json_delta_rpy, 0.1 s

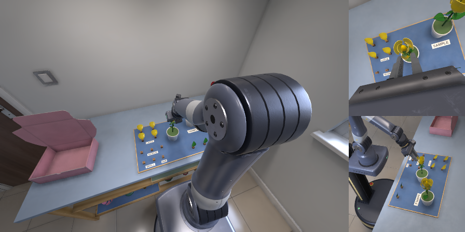R 477 -27 244, 51 -1 -86, -1 -100 1, 22. Base. Camera 17 127 751, 67 -23 -70, -32 -95 0

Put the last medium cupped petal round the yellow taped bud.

{"arm": {"position": {"x": 1.2, "y": -0.4, "z": -2.1}, "grip": 0.17}}
